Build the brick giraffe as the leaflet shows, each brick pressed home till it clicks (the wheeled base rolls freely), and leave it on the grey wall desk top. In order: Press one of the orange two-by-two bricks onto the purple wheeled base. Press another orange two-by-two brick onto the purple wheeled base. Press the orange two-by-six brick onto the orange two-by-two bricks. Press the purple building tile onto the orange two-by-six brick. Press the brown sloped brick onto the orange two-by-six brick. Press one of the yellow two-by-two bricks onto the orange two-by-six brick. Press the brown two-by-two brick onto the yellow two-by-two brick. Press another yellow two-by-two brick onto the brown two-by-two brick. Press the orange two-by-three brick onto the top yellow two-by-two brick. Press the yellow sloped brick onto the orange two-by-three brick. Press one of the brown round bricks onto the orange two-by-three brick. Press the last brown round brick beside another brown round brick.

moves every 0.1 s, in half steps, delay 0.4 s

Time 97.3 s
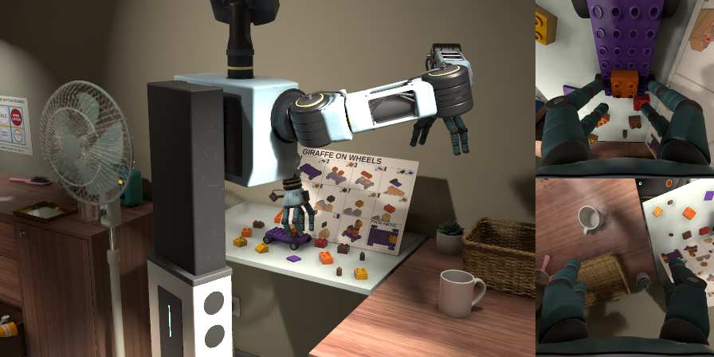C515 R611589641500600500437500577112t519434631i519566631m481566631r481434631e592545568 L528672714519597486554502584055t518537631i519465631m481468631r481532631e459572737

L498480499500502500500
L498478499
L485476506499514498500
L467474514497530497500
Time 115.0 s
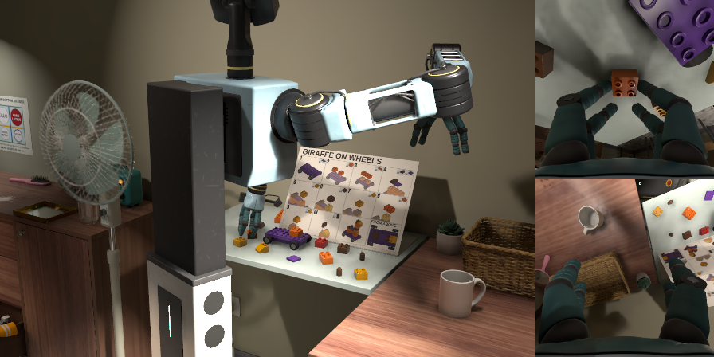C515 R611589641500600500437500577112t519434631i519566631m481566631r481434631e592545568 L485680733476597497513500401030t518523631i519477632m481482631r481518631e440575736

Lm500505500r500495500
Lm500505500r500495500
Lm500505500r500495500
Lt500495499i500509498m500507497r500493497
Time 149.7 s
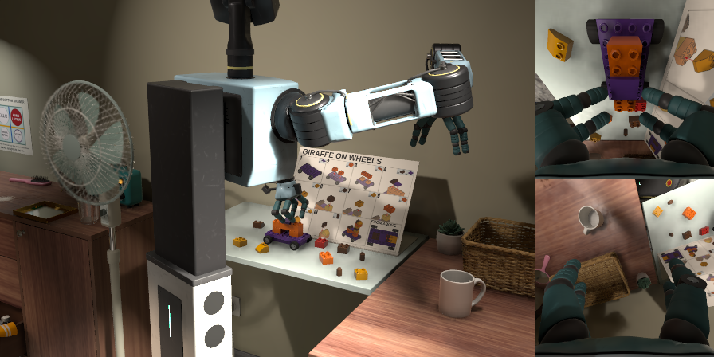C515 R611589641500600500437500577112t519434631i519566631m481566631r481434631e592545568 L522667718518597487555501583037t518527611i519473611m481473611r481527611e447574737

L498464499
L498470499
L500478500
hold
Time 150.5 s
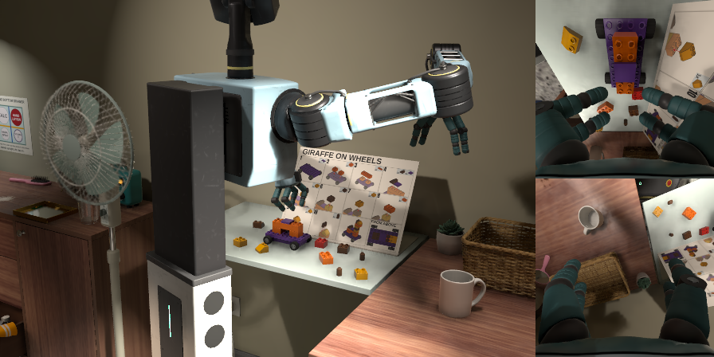C515 R611589641500600500437500577112t519434631i519566631m481566631r481434631e592545568 L522657718518597487555501583037t518527611i519473611m481473611r481527611e444570738

Lt500502502i500498502m500498502r500502502
Lt500510511i500489511m500489511r500510511
Lt500523519i500475519m500475519r500525519
Lt500532517i500467517m500467517r500533517
Lt500525509i500472510m500472510r500528510
hold
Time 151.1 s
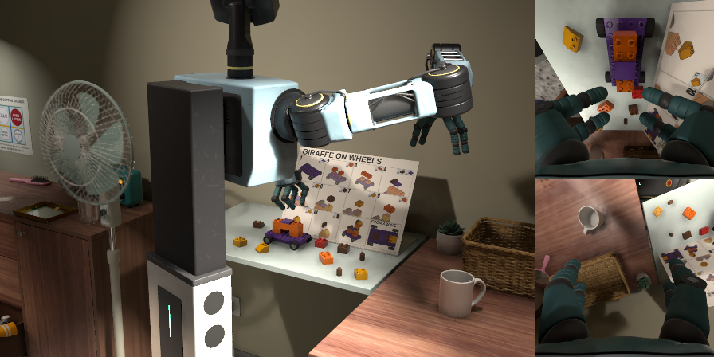C515 R611589641500600500437500577112t519434631i519566631m481566631r481434631e592545568 L522656718518597487555501583039t518528612i519472612m481472612r481528612e444569738

Lt500507500i500492500m500492500r500508500
hold
hold
L496498499500504500500t500489500i500512500m500512500r500488500
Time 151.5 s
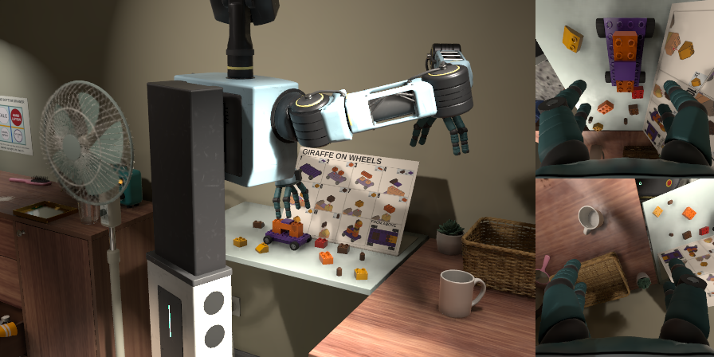C515 R611589641500600500437500577112t519434631i519566631m481566631r481434631e592545568 L522657718518597487555501583106t519561632i519439632m481439631r481561631e444569738

L488496501502510499500i500512500m500512500
L473492508502522501500t500490499i500511500m500511500r500489500
L454490513503538503500t500491499i500510499m500510499r500490499
L436490525503558503500t500490499i500510499m500511499r500489499
L423492535506574505500t500489500i500511500m500511500r500489500
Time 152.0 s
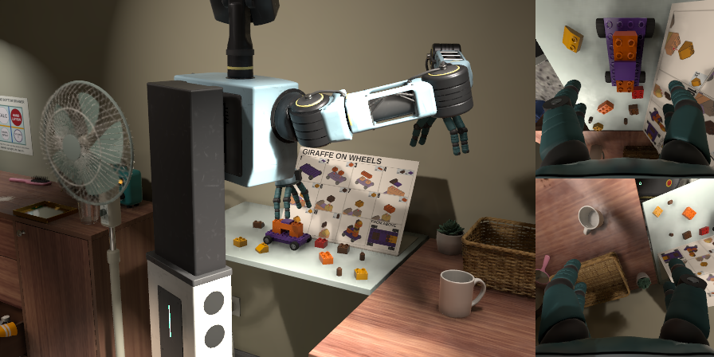C515 R611589641500600500437500577112t519434631i519566631m481566631r481434631e592545568 L522656718518597487556501583111t519563632i519436632m481436632r481563631e444569738

L420500546507584504500t500488500i500512500m500512500r500488500
L422508554507590504500t500489500i500512500m500512500r500489500
L430522566507592504500t500496500i500506500m500506500r500494500
L437536577507590504500t500496500i500503500m500503500r500496500
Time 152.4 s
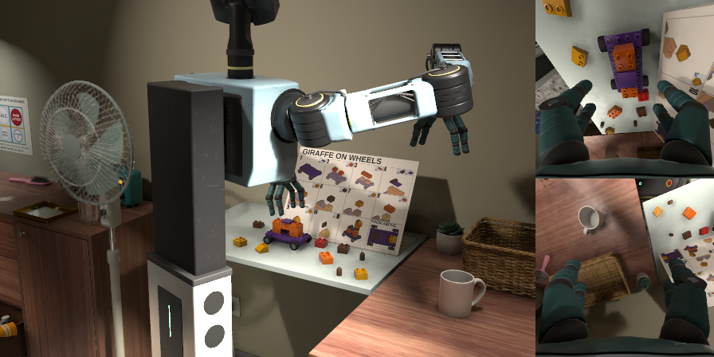C515 R611589641500600500437500577112t519434631i519566631m481566631r481434631e592545568 L516655720515598485570501572081t519549631i519451631m481451631r481549631e439568737

L446548586509588502500t500496500i500505500m500505500r500495500
L454556592508582500500t500491499i500513498m500513498r500487498
L465558594508574500500t500497499i500505499m500505499r500495499e527510507
L472554589508562498500t500502500i500498500m500498500r500502500e538512510
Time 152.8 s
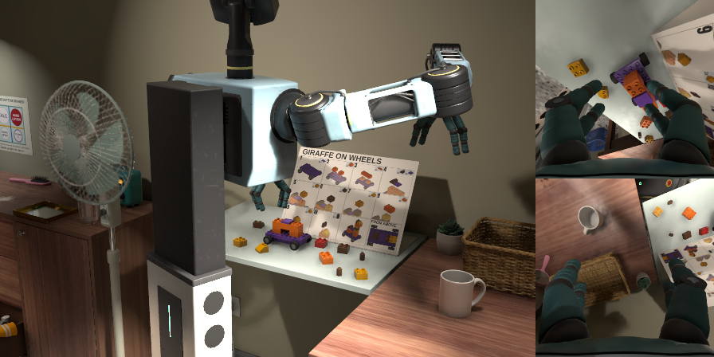C515 R611589641500600500437500577112t519434631i519566631m481566631r481434631e592545568 L503656728505599484595500531057t519536631i519463631m481464631r481537631e432568735

L481544576506546498500r500506501e533512507
L486532560506530498500
L490520538504516499500
L492510521
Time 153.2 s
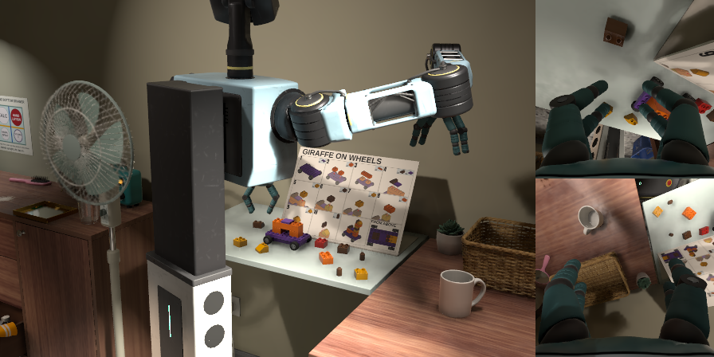C515 R611589641500600500437500577112t519434631i519566631m481566631r481434631e592545568 L496665743498599487599500485042t519530630i519471630m481472630r481528630e433569736

L496504509502504499500
hold
hold
hold
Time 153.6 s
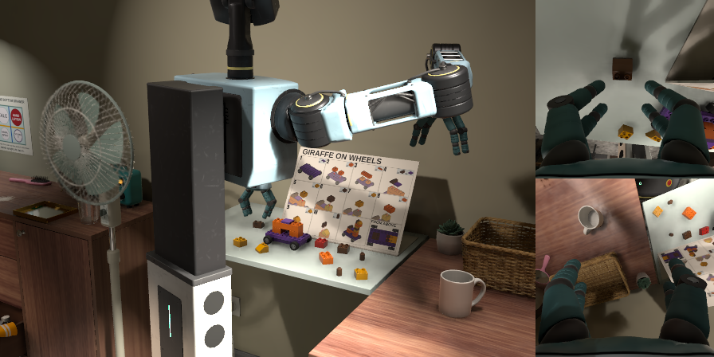C515 R611589642500600500437500577112t519434631i519566631m481566631r481434631e592545568 L493672755496599490593500464051t519534631i519466631m481467631r481534631e438571737

hold
hold
hold
L499498496
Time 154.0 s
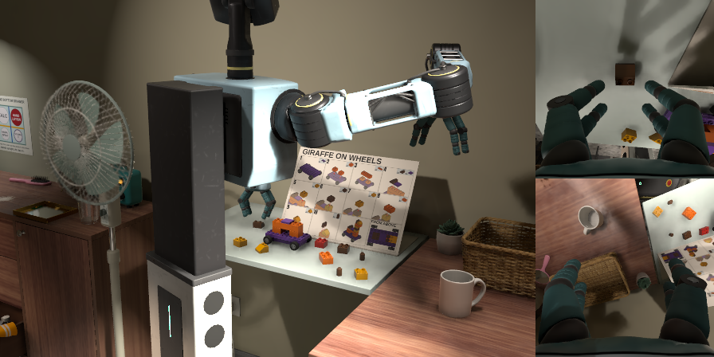C515 R611589641500600500437500577112t519434631i519566631m481566631r481434631e592545568 L493672756496599490593500463051t519534631i519466631m481466631r481534631e438572737

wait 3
L499510496t500495500i500505500m500505500r500495500
L498522494500498500500
L498534494t500495500i500505500m500505500r500495500
L499538496t500495500i500505500m500505500r500495500
L498532499t500495500i500505500m500505500r500495500
L499524498t500495500i500505500m500505500r500495500
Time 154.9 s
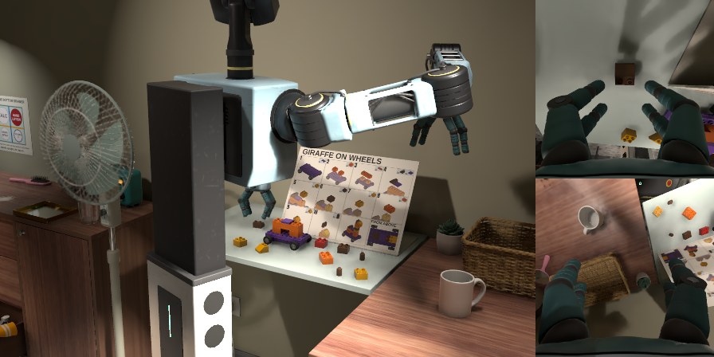C515 R611589641500600500437500577112t519434631i519566631m481566631r481434631e592545568 L493672756496599490593500463050t519533631i519467631m481467631r481533631e438572737

Lt500495500i500505500m500505500r500495500
L499506496t500495500i500505500m500505500r500495500
Lt500495500i500505500m500505500r500495500
Lt500501500i500500499m500505500r500495500
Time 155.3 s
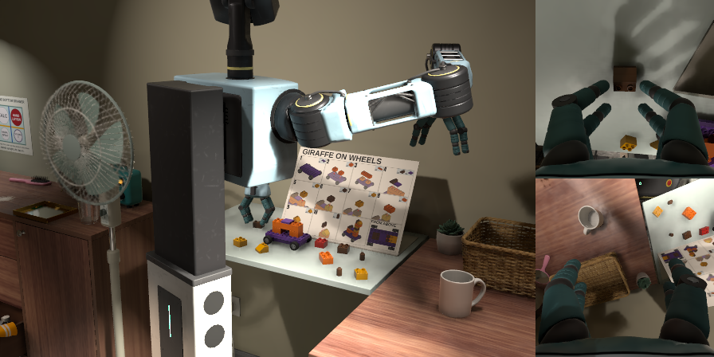C515 R611589641500600500437500577112t519434631i519566631m481566631r481434631e592545568 L493678755496599490593500463037t519526631i519473631m481473631r481527631e441574737

Lt500501500m500505500r500495500
Lm500505500r500495500
Lm500505500r500495500
Li500499501m500505500r500495500
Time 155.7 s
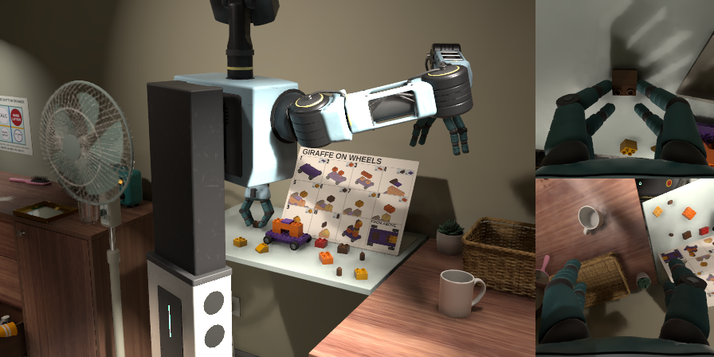C515 R611589641500600500437500577112t519434631i519566631m481566631r481434631e592545568 L493680755496599490593500463029t519521631i519477631m481479631r481521631e441575737

Lm500505500r500495500
Lm500505500r500495500
Lm500505500r500495500
Lm500505500r500495500
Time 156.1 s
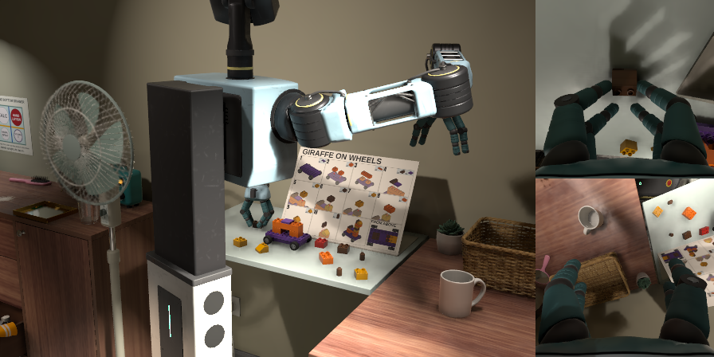C515 R611589641500600500437500577112t519434631i519566631m481566631r481434631e592545568 L492680755496599490593500463030t519523631i519476630m481484631r481516631e441575737

Lm500505500r500495500
Lt500499500i500502500m500501500r500499500
Lt500487496i500519494m500515492r500484492
L499496498t500494500i500506500m500503500r500497500
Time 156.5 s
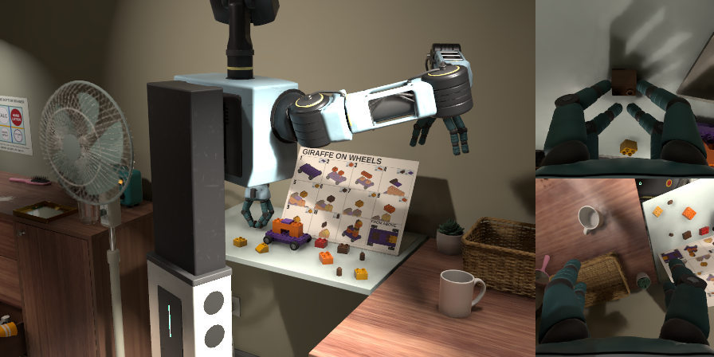C515 R611589641500600500437500577112t519434631i519566631m481566631r481434631e592545568 L493680755496599490593500463031t519523631i519475631m481490631r481510631e441575737

L499490498t500494498i500510497m500509496r500491496
L501472496500496500500t500485494i500525490m500523487r500477486
L504448491500490500500t500476488i500539479m500534474r500465474
L513428480500472500500t500475487i500540477m500535472r500464471
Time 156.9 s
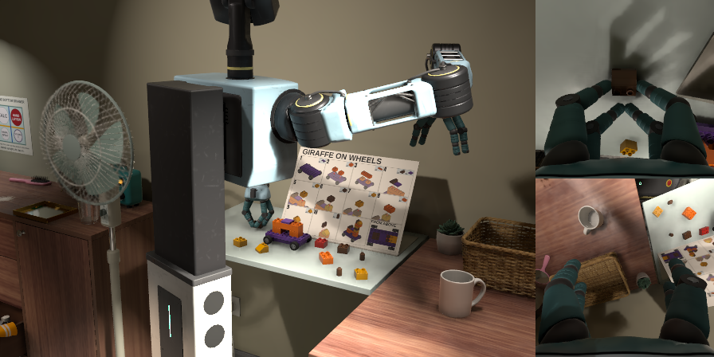C515 R611589641500600500437500577112t519434631i519566631m481566631r481434631e592545568 L493680755496599490593500463028t519521631i519477631m481494631r481506631e441575737

L524414462500450500500t500475488i500541477m500535472
L536416446500430500500
L545424431498418501500t500476489
L549438425498412501500e496480501
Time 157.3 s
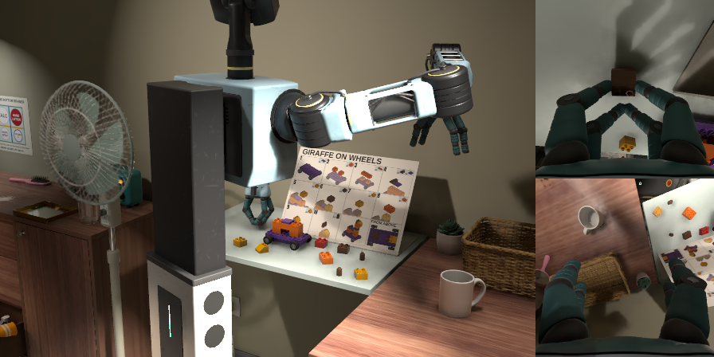C515 R611589642500600500437500577112t519434631i519566631m481566631r481434631e592545568 L493676755496599490594500465025t519519630i519477631m481495630r481505631e439573737

L554446420498408501500
L554456420498406501500
L553462418498406501500
L552470420498410501500
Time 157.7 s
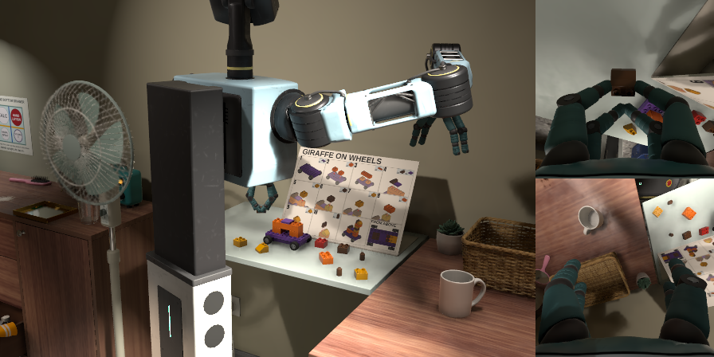C515 R611589641500600500437500577112t519434631i519566631m481566631r481434631e592545568 L498663747500600490600500497025t519518630i519477631m481495630r481505631e434569736

L549478425500418500500
L542490436500430500500
L531502449500446500500
L520508467498462499500
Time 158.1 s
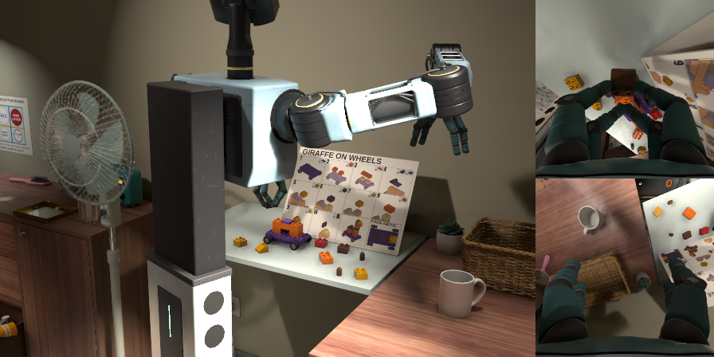C515 R611589641500600500437500577112t519434631i519566631m481566631r481434631e592545568 L507656735505600491588500547025t519518630i519477631m481495630r481505631e435567736

L510508483
L504506493
hold
L499502498
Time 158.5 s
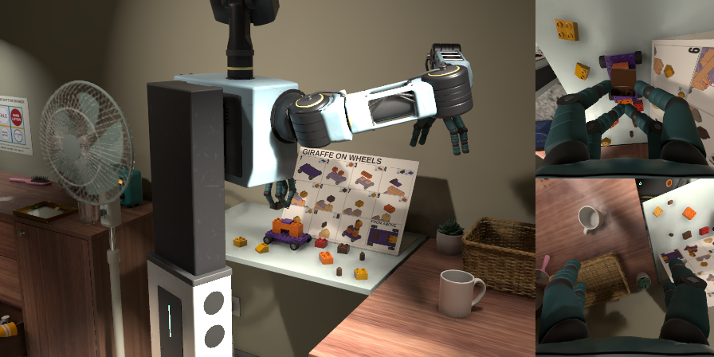C515 R611589641500600500437500577112t519434631i519566631m481566631r481434631e592545568 L514653724508600494562500579025t519518630i519477631m481495630r481505631e440568737

hold
hold
hold
L498510501i500541476
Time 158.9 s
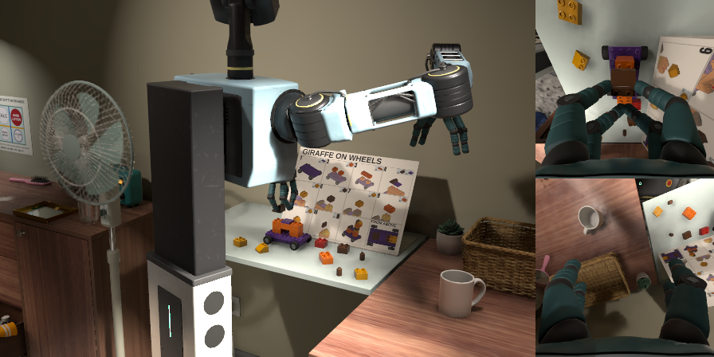C515 R611589641500600500437500577112t519434631i519566631m481566631r481434631e592545568 L515655722509599494554500584025t519518630i519477631m481495630r481505631e442568738

L499520502498498501500
L498524501e515502502
L500520500
L500512500
hold
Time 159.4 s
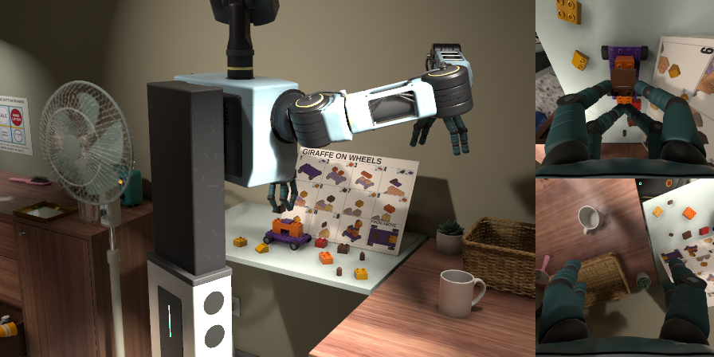C515 R611589641500600500437500577112t519434631i519566631m481566631r481434631e592545568 L515656722509599494554500584025t519518630i519477631m481495630r481505631e442569738

L498502499
hold
hold
hold
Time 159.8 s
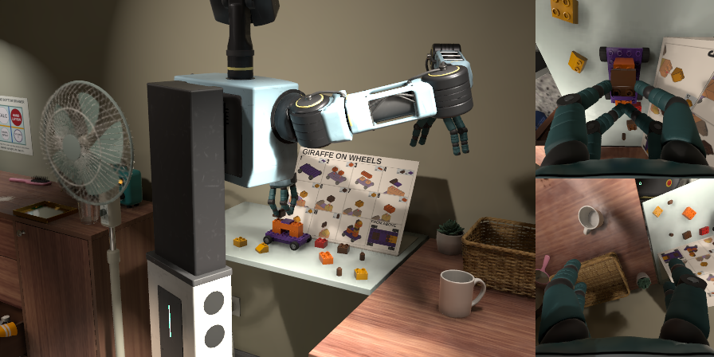C515 R611589641500600500437500577112t519434631i519566631m481566631r481434631e592546568 L516659722508599493554501584025t519518630i519477631m481495630r481505631e444569738

L498504499498502499500
L498510499496502499500
L498512499
L499512498
L499510498
L499508498
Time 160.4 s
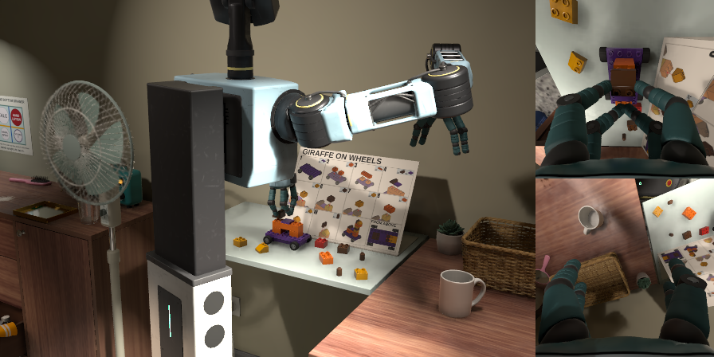C515 R611589641500600500437500577112t519434631i519566631m481566631r481434631e592546568 L515659722509599493554502584025t519518630i519477631m481495630r481505631e444569738

L498510499
L498514499
L498520499
L498524499
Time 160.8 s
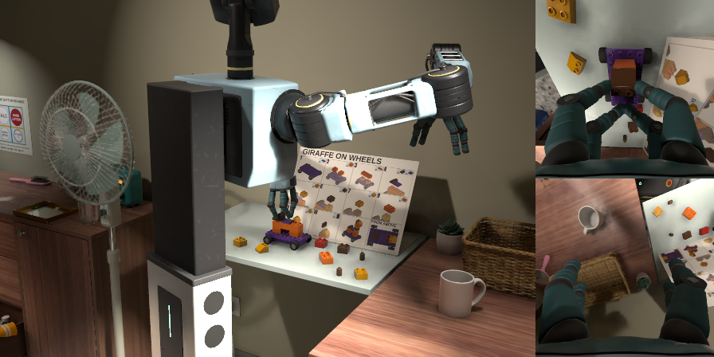C515 R611589641500600500437500577112t519434631i519566631m481566631r481434631e592546568 L515662722509599491554503584025t519518630i519477631m481495630r481505631e444570738

hold
Lt500475488i500540477
L496508501498500501500
L496500501
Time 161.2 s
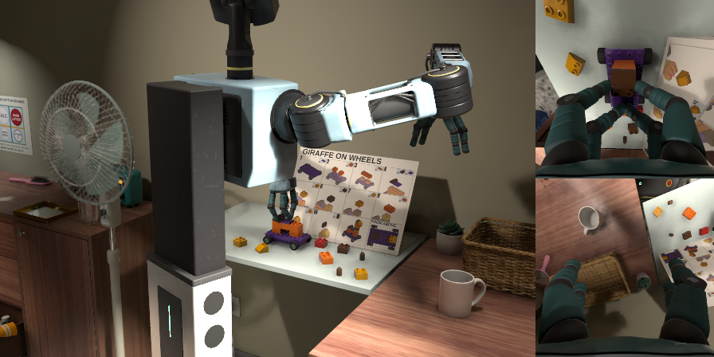C515 R611589641500600500437500577112t519434631i519566631m481566631r481434631e592545568 L516663722509599491554502584024t519518630i519478631m481495630r481505631e445570738

hold
L498500499
hold
hold
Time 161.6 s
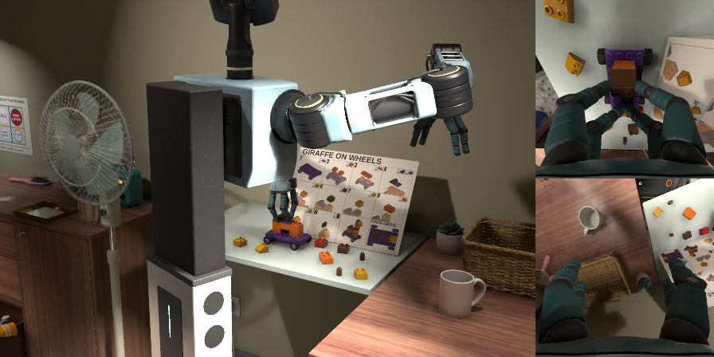C515 R611589641500600500437500577112t519434631i519566631m481566631r481434631e592546568 L516663722508599492554503584024t519518630i519478631m481495630r481505631e445571738

hold
hold
hold
hold
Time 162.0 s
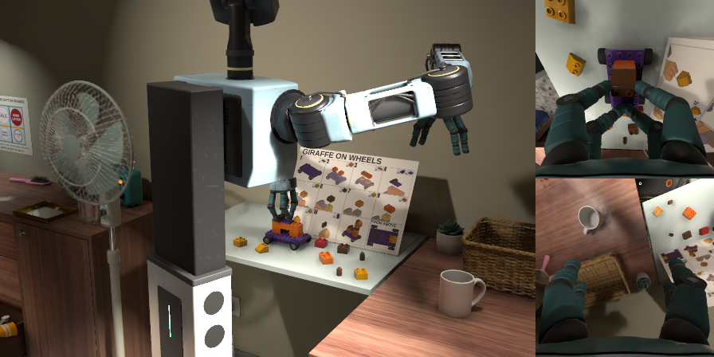C515 R611589641500600500437500577112t519434631i519566631m481566631r481434631e592546568 L515663722508599491554503584024t519518630i519478631m481495630r481505631e445571738

Lt500486495i500524491m500522487r500478487
Lt500499499i500502499m500502499r500498499
Lt500502500i500498500m500498500r500502500
Lt500504500i500496500m500496500r500504500
Lt500509501i500491500m500487500r500513500
Lt500519501i500483500m500474500r500526500
Lt500513501i500489500r500524500
Lt500504500i500497500r500518499
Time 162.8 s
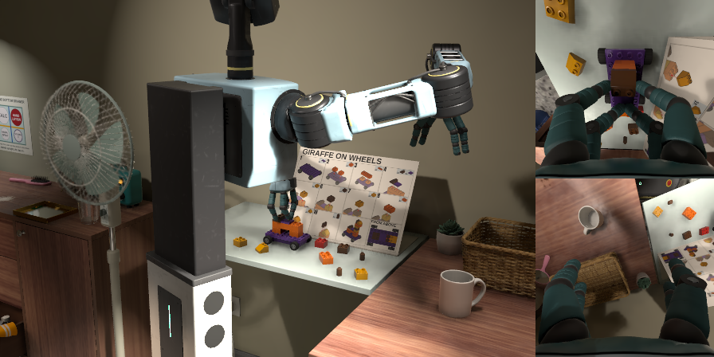C515 R611589641500600500437500577112t519434631i519566631m481566631r481434631e592546568 L515663722508599491554503584028t519520630i519476631m481494631r481507631e445571738

Li500503500r500508499
Lt500498500m500497500r500503500
L498498499
L498494499
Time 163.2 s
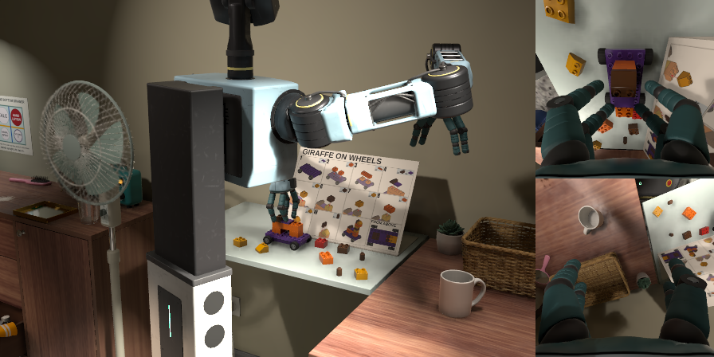C515 R611589641500600500437500577112t519434631i519566631m481566631r481434631e592546568 L515663722508599491554503584057t519536631i519463631m481473631r481527632e445571738

L498490499
L500484500
L500480500
L499478498
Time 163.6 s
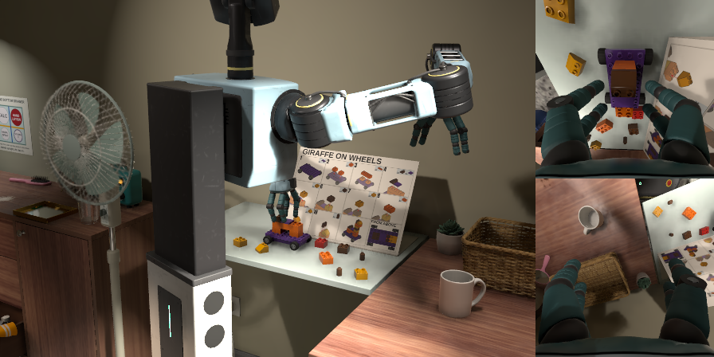C515 R611589641500600500437500577112t519434631i519566631m481566631r481434631e592546568 L515663722508599491554503584052t519534631i519466631m481467631r481535631e445571738

L492472502499508498500
L481462507499524496500
L467456514496546495500
L450462514493568492500
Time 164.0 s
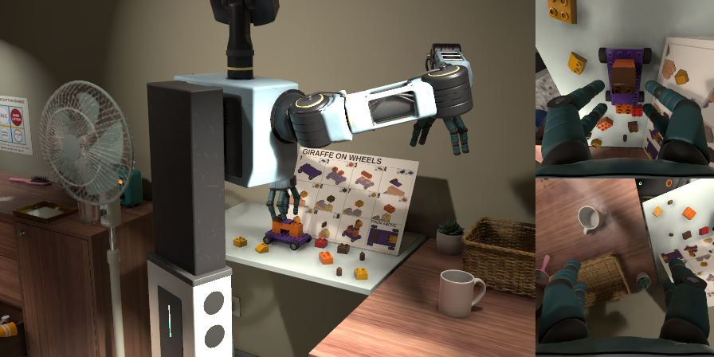C515 R611589641500600500437500577112t519434631i519566631m481566631r481434631e592546568 L515661722508599491554503584052t519534631i519466631m481467631r481535631e444570738

L437476512491584490500
L433492507489594491500
L432504501488598493500
L432514497486600494500
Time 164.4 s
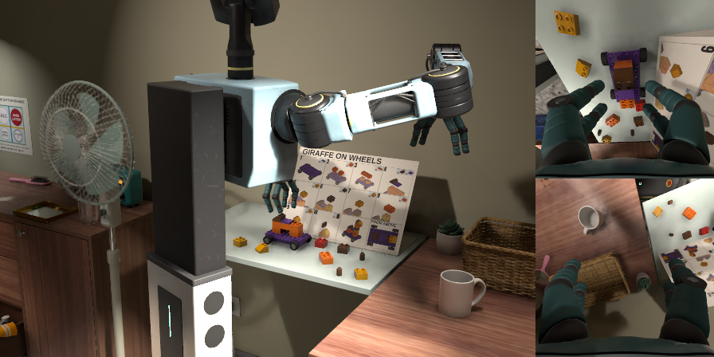C515 R611589641500600500437500577112t519434631i519566631m481566631r481434631e592546568 L511654724509599488571503571052t519534631i519466631m481466631r481535631e437568737

L435522490486602496500e486500496
L435532483485602498500e500504500
L435538477485600500500e509504504
L435546471486598502500e518512505
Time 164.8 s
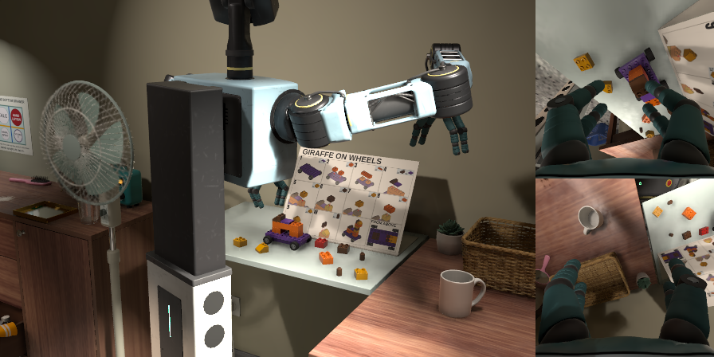C515 R611589641500600500437500577112t519434631i519566631m481566631r481434631e592546568 L502653725505598479595502532052t519534631i519466631m481466631r481535631e430567735

L438550464486594502500e525512507
L440554459488586503500
L445552455491574505500
L455544459493556504500
